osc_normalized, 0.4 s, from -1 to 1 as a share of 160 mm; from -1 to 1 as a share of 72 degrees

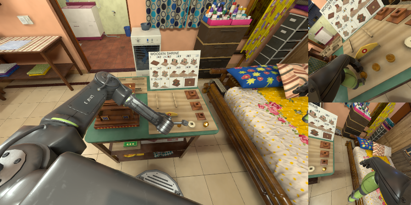R 410 -322 1182, 0 0 -100, 96 -26 -1, 96, tips 15 -12 123, 21 106 124, 4 106 125, -13 107 122, -28 104 102. L 425 72 797, 0 0 -100, -93 -38 0, 24, tips 15 -28 125, 24 -67 126, 6 -67 126, -10 -40 66, -21 -39 60. Base. Head 18 50. Camera 96 22 1417, 61 20 -77, 31 -95 0

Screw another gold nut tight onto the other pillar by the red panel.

[-0.002, 0.000, 0.001, 0.000, 0.000, 0.000, -1.00, 0.000, 0.000, 0.000, 0.000, 0.000, 0.000, 0.000, 0.000, 0.000, 0.000, 0.000, 0.000, 0.000, 0.000, 0.000, -0.003, -0.006, -0.073, 0.000, 0.000, 0.000, 0.93, 0.006, -0.045, -0.017, -0.004, 0.015, -0.010, 0.000, 0.007, -0.007, 0.001, 0.001, -0.007, 0.000, 0.000, -0.011, 0.000, 0.000, 0.000, 0.000, 0.000]
